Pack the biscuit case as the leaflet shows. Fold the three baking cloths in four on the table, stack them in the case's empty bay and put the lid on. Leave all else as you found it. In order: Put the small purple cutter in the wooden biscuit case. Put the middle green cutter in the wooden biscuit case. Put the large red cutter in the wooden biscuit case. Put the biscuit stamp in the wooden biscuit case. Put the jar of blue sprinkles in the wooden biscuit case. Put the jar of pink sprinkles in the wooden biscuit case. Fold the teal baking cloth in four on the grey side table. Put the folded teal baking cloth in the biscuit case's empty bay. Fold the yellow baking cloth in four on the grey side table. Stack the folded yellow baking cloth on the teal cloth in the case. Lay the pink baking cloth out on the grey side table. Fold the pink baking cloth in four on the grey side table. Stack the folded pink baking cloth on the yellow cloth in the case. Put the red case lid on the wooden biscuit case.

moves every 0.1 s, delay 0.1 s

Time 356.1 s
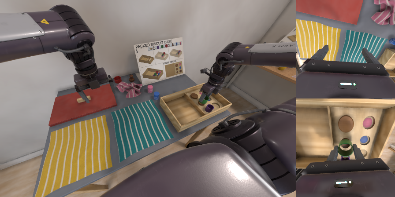C549 R587618353500600500587500550047e607517287 L444587330500600500587500550110e418509259 E470548

R500509499
R499509499
R499508498
R500506498
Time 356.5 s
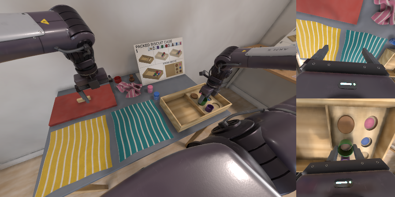C549 R587622353500600500587500550047e607519288 L444587330500600500587500550110e418509259 E470548

R500505498
R500503499
R500504499
hold
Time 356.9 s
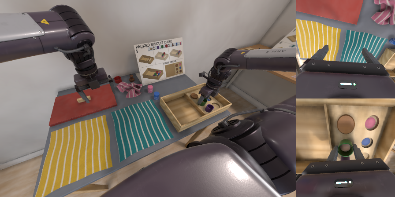C549 R587623353500600500587500550047e608520289 L444587330500600500587500550110e419510260 E470548

hold
R500502499
R500500499500500500515
R500499499 L500499499
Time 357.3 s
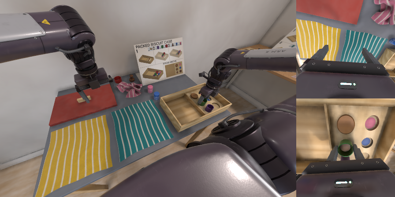C549 R587623353500600500587500550047e608520289 L444587330500600500587500550110e419510260 E470548

hold
hold
hold
hold
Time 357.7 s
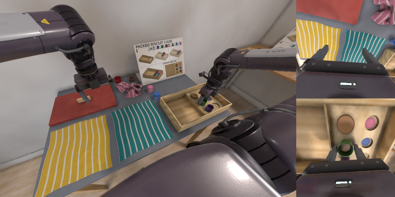C549 R587623353500600500587500550061e608520289 L444587330500600500587500550110e419509259 E470548

R499499498
hold
hold
hold
R500492499
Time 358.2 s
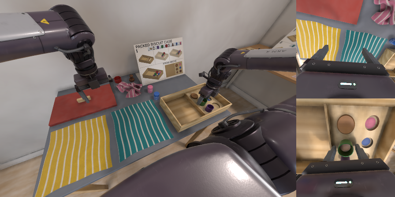C549 R587623353500600500586500550062e608520289 L444587330500600500587500550110e418509259 E470548

R500484499
R499473498
R499464498
R500461498
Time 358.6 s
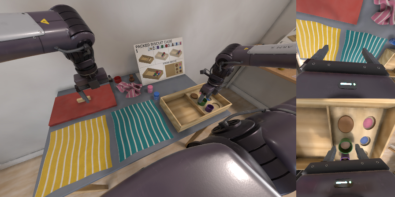C549 R587617353500600500587500550062e607517286 L444587330500600500587500550110e418509259 E470548

R500465498
R500475499
R500485499
hold
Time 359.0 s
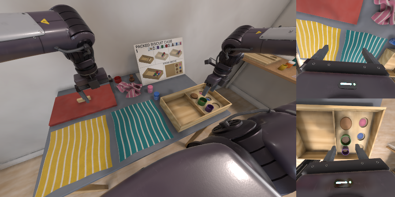C549 R587603353500600500587500550062e605512283 L444587330500600500587500550110e419509259 E470548

R500498499
hold
hold
B501500501
B506501508
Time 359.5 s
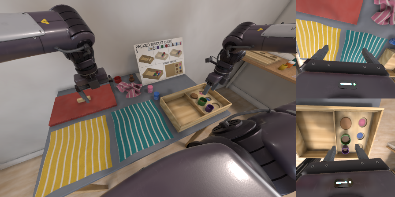C549 R587601353500600500586500550062e605511282 L444587330500600500587500550110e418509259 E470548

B515502521
B526504536
B535506549
R496499501500500499500 B542507558
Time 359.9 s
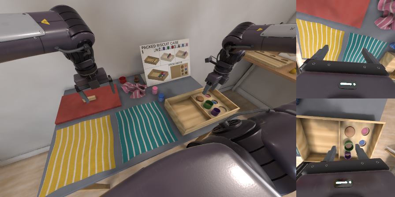C548 R586601354499600500587500550062e601511287 L443587331499600500587500550110e415510261 E470548

B546508563
B546508564
B544508561
B539507555
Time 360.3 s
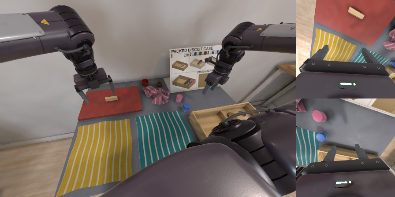C549 R586601353500600500587500550062e605511282 L444587330500600500587500550110e418510258 E470548

B532506545
B523504533
B513502518
hold
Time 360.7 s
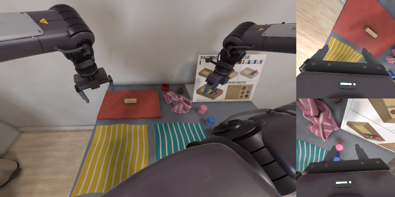C549 R587601352500600500587500550062e606511281 L445587330500600500587500550110e419509258 E470548

hold
hold
hold
R497500501
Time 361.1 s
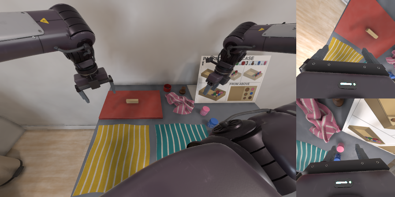C549 R587601352500600500587500550062e605511282 L444587330500600500587500550110e418509259 E470548

Re498498503
hold
hold
hold
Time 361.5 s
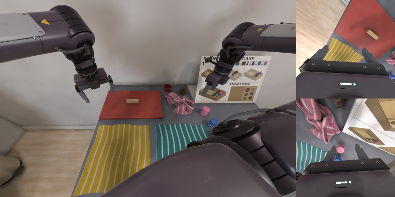C549 R587601353500600500587500550062e605510282 L444587330500600500587500550110e419510259 E470548

hold
R493498501501501500513
R486497503502502501500
R476496506503504502500
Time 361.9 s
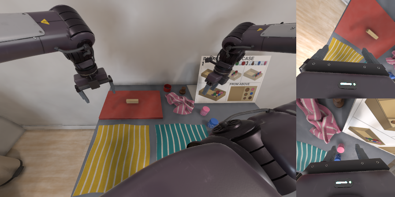C549 R586601353500600501587500550062e605511282 L444587330500600500587500550110e418510259 E470548

R466495509504505502500
R461495512505506502500
R460496514506506503500
R461499517506506503500
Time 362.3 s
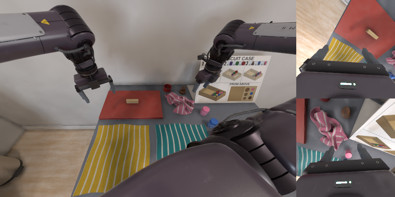C549 R572600358498600506590499543075e605514287 L444587330500600500587500550110e418510259 E470548

R463503519505507503500e492508526
R466509523505507503500e488506527
R469513526506506502500
R473516528506505502500
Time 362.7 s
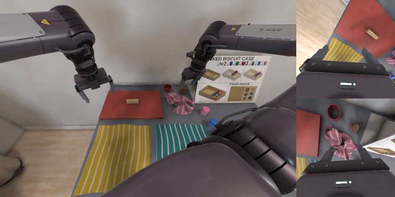C549 R556601367495599515594500534075e602517297 L444587330500600500587500550110e419510259 E470548

R476518529506505502500
R478519530506505502500
R478519529506504501500
R480517526505504501500
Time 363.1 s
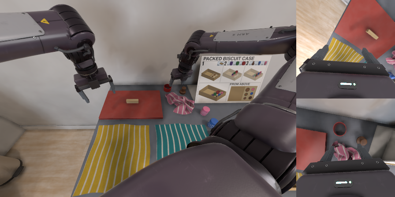C549 R545609380494597523597500526075e594518308 L444587330500600500587500550110e419509259 E470548

R483514523505504502500
R488509516504502501500
R493505508503501500500
R497501503
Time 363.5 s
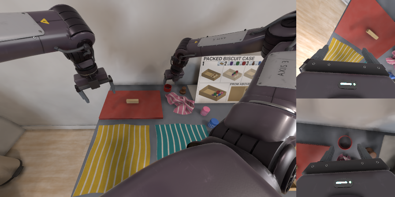C549 R538616390494595529598500520075e586519316 L444587330500600500587500550110e419509259 E470548

hold
hold
hold
R500502499
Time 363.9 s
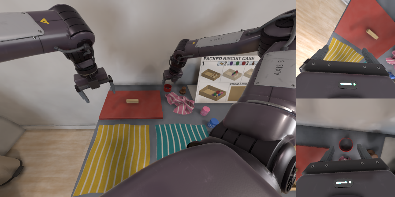C549 R537617391494595531598500520075e585519317 L444587330500600500587500550110e419509259 E470548

R500506500
R500513501
R500518501
R500519502
